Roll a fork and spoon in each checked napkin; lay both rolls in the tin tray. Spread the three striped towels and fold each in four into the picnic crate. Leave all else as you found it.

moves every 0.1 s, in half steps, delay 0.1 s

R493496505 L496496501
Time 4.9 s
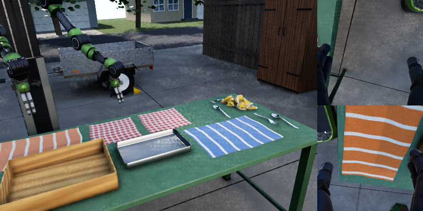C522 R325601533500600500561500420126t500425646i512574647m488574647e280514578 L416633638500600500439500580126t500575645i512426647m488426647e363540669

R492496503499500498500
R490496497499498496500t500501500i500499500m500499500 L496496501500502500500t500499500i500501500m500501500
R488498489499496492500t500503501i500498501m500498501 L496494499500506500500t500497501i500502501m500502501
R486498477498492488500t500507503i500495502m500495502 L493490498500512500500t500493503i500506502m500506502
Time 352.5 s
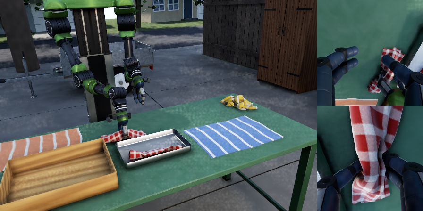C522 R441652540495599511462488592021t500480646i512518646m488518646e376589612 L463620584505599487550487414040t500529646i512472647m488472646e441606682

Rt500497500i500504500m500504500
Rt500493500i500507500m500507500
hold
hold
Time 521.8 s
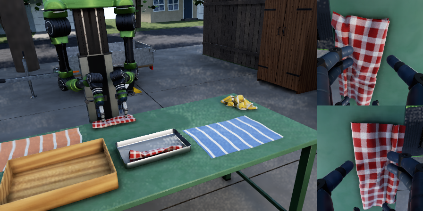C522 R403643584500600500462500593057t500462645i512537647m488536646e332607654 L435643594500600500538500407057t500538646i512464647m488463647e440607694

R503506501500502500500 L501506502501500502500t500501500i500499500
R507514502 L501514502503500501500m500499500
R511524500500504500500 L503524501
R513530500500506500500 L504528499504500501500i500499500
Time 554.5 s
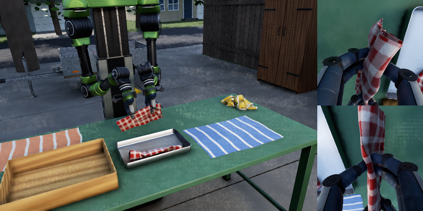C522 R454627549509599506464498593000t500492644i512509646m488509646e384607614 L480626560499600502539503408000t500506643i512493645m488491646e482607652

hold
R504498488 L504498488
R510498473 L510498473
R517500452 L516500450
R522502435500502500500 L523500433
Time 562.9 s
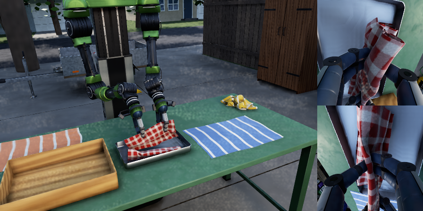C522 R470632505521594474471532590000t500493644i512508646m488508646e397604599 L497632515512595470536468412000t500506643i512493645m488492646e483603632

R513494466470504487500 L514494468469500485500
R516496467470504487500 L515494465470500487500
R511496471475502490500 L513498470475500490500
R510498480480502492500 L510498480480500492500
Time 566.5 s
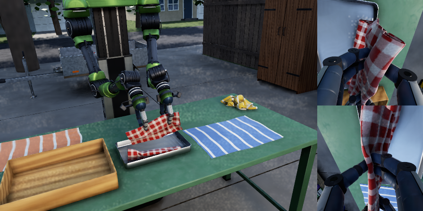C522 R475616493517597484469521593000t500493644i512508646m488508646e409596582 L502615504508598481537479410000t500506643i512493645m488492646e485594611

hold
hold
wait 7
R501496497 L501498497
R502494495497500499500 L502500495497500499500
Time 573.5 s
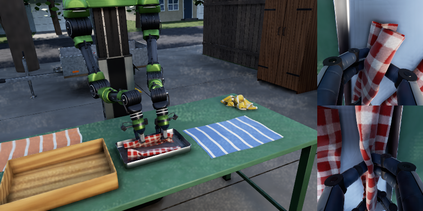C522 R467647515500596529464473589000t500494644i512508646m488508646e407597583 L493650526490597523537525410000t500506643i512493645m488492645e485596616

R505518483501500504500 L502500495504500501500
hold
hold
R498500501
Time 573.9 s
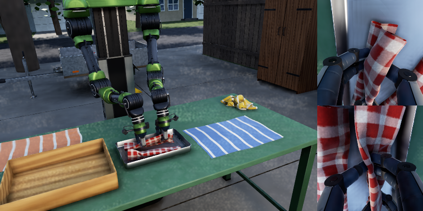C522 R468650512499595531464471589000t500494644i512508646m488508646e409594579 L493650525490596525536527411000t500506643i512493645m488492645e486595614

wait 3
L501500502i500503500
Rt500501500i500499500m500499500 L501500502498500501500t500499500i500501500m500501499
R501498502t500496500i500502500m500502500 L501498502497500499500t500505502i500497501m500497501
Rt500494501i500504501m500504501 L500498500496500499500t500508502i500494501m500495501
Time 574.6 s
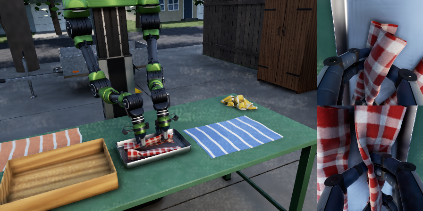C522 R467650512499595530464471589000t500494644i512508646m488508646e409594579 L493650525490596525536527411000t500506643i512493645m488492645e486595613

Rt500493501i500505501m500505501 L500496500t500509502i500493501m500493501
R499496503497500499500t500495501 L500496500496500499500t500507501i500494501
Rt500496500i500504500m500504500 L500496500t500505501i500495501m500495501
R499496503496500499500t500497500i500503500 L500498500497500497500t500504500i500496500m500496500
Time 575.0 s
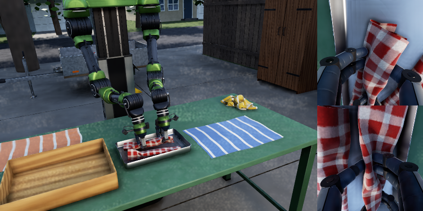C522 R468650512499595530464471589008t500487645i512512647m488512647e409594579 L493650525490597523536525410012t500515645i512486646m488486646e486596614

Rt500497500i500504500m500503500 L500498500497500497500t500504500i500495500m500495500
R499498503496500499500t500497500i500504500m500503500 L500498500495500498500t500504500i500495500m500495500
Rt500496500i500504500m500504500 L501498497t500504500
R499498503497500497500i500503500 L501498497496500499500t500504500i500496500m500496500
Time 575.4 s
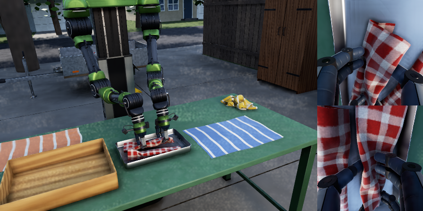C522 R468649512499596528464473589016t500483645i512516647m488516647e409595580 L494650525491597522537523410022t500520645i512481646m488481646e485596615

R501498502497500497500t500496500i500503500m500504500 Lt500504500i500496500m500496500
R499498503495502498500i500503500 L499498498495500498500t500505500i500495500m500495500
Rt500497500i500503500m500503500 L500498500
R499496503496500499500 L499496498495500498500t500505500i500495500m500495500
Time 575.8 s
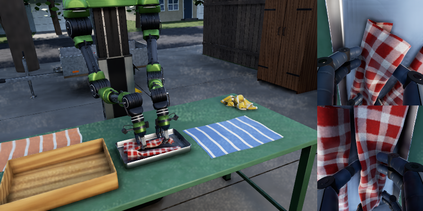C522 R468649512500596526464476590024t500479645i512520647m488520647e408596582 L494650524492598519537521409031t500525646i512476647m488476647e485596616

R500496500496500499500t500498500i500503500m500503500 L502496499
R500496500495500498500m500502500 L501496497496500499500t500505500i500495500m500495500
R500496500t500498500m500502500 Lm500496500
R500494500t500499500 L501496497497500499500t500504500i500495500m500495500
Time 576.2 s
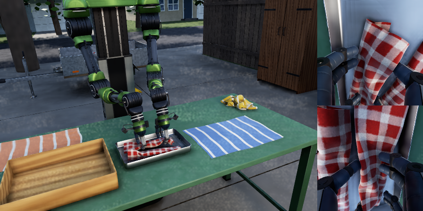C522 R468649512501597524464478591029t500476646i512523647m488523647e407596583 L494650524493598517537519409042t500530646i512471647m488471647e485597616

R500492500497500499500t500499500i500501500 L502494499497500499500t500503500
R500490500497500499500 L502492499497500497500t500503500i500497500m500497500
R500488500t500499500m500501500 L500490500
R500484500496500499500 L500486500495500498500t500501500
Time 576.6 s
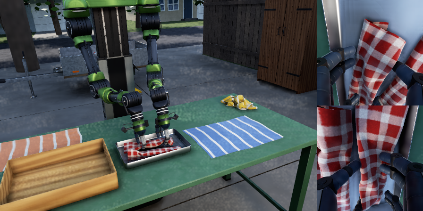C522 R468648511502597522464480591031t500475646i512524647m488524647e407597583 L494649523493599516537517409050t500534646i512467647m488467647e485597617

R500480500496500499500 L500480500
R500476500495500498500 L501474502495498498500
R498472501493502498500t500499500i500501500m500501500 L501470502495498498500
R498468501494502500500 L501466504495498498500
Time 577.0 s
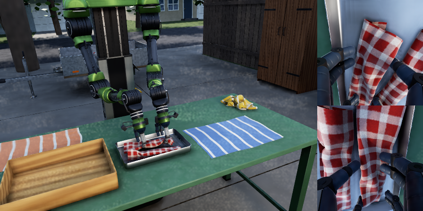C522 R468645511503598520464482592033t500474646i512524647m488524647e407597584 L495647523495599513538514408051t500535646i512466647m488466647e485597618

R496466501492502501500t500499500i500502500m500501500 L501464504495498498500
R490460501492502501500 L505458509493496498500
R482456502489502500500t500498500i500502500m500502500 L510454511492494496500
R469452502488506502500 L518448521492492496500
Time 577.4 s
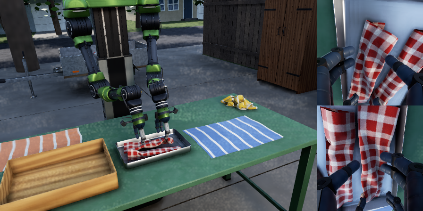C522 R467640511503599516465486593035t500473646i512526647m488525647e406598585 L495641523496599510539511409051t500535646i512466647m488466647e485598619

R459448504486508503500t500498500i500502500m500502500 L525444527492490496500
R449444505486510503500 L530442536492490496500
R441446508488510502500t500498500i500502500m500502500 L534444541494488496500
R436448510490510501500 L536446549494488496500
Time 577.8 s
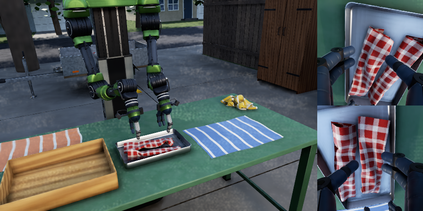C522 R461632511503600508469493595039t500471646i512527647m488527647e403600588 L499632527497600505544506410051t500535646i512466647m488466647e485600623

R430454512492510503500t500498500i500502500m500502500 L538452554497488497500
R421456517492510503500 L542456566497488497500
R414460522493512505500t500498500i500502500m500502500 L546458575497490499500
R407462526495512504500 L547460585497490499500
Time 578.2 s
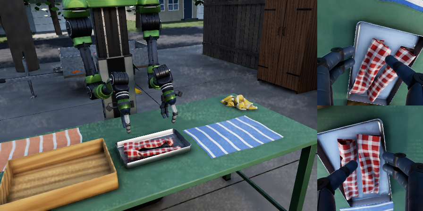C522 R450624512502600503474498597043t500469646i512529647m488529647e398602592 L505624535499600502550502413052t500535646i512466647m488466647e486602628

R408464528497512503500 L548466587497490499500
R422472525 L539474573499490498500
R443482520499506503500 L529482553
R468490511 L515490531
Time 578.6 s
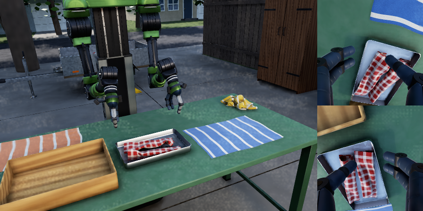C522 R436618516501600500481500598045t500468646i512531647m488530647e392604598 L513618548500600500555500416052t500535646i512466647m488466647e487604637

hold
hold
hold
hold
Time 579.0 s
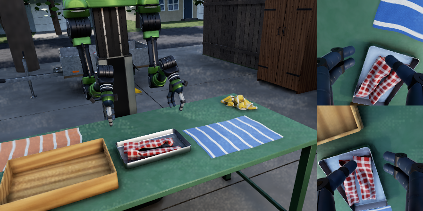C522 R432617518500600500482500598045t500468646i512531647m488530647e390605600 L515617552500600500556500417052t500535646i512466647m488466647e487605639

hold
hold
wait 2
B500501500
B498507500
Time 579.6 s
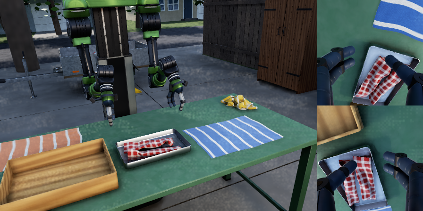C522 R432617518500600500482500598045t500468646i512531647m488530647e390605599 L515617552500600500556500417052t500535646i512466647m488466647e487605639

B494517500
B489529499
B484539499
B481549499
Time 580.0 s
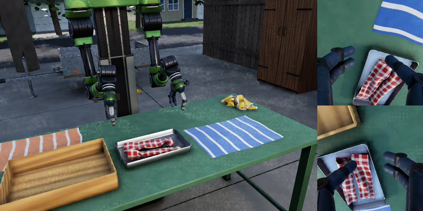C522 R435618521500600500482500598045t500468646i512531647m488530647e395605604 L519617555500600501556500417052t500535646i512466647m488466647e492605643

R504496505 B479556500
B477561499
B476563499
B476563499
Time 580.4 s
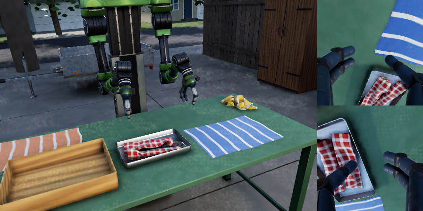C522 R453617539500600500482500598045t500468646i512531647m488530647e412605620 L537617573500600500556500417052t500535646i512466647m488466647e509605660

B477561499
B478556499
B480550499
B484541500
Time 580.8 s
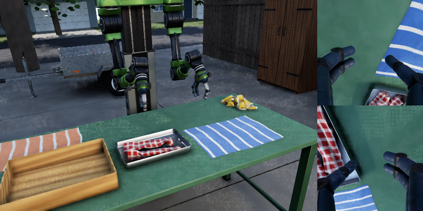C522 R473617557500600500483500598045t500468646i512531647m488530647e432605639 L556617591500600500556500417052t500535646i512466647m488466647e529605678

B488532500
B492520500
B496509500
B499505500
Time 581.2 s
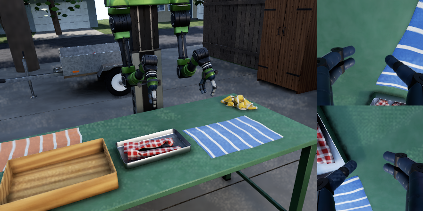C522 R484617568500600499483500598045t500468646i512531647m488530647e443605649 L568617601500600500555500417052t500535646i512466647m488466647e540605688

B500511500
B499521500
B498530500
B497539500
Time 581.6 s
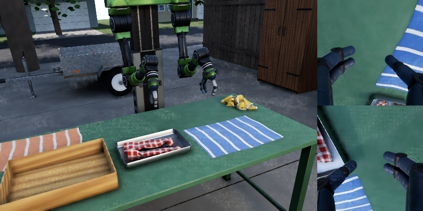C522 R486618568501600500483500598045t500468646i512531647m488530647e447605651 L570617602501600501555500417052t500535646i512466647m488466647e544605690

B497547500
B496553500
B496558500
B495563500
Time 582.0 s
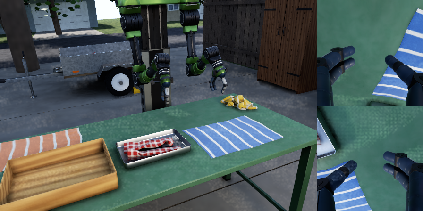C522 R504617578500600500483500598045t500468646i512531647m488530647e464605660 L588617612500600500556500417052t500535646i512466647m488466647e560605699

B495567500
B495570500
B495571500
B495572500
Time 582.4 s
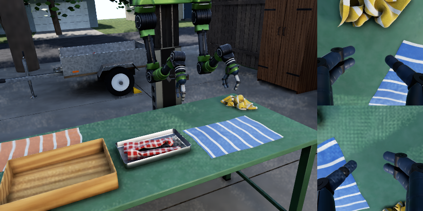C522 R528617590500600500483500598045t500468646i512531647m488530647e488605672 L612617623500600500555500417052t500535646i512466647m488466647e585605711

B495571500
B495570500
B495566500
B495562500
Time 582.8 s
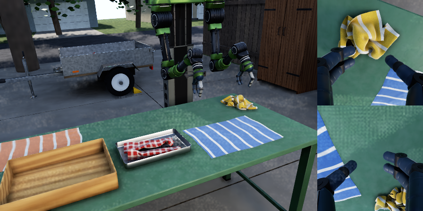C522 R555617603500600500483500598045t500468646i512531647m488530647e515605685 L639617637500600500555500417052t500535646i512466647m488466647e612605724

B495557500
B496552500
B497545500
B498537500
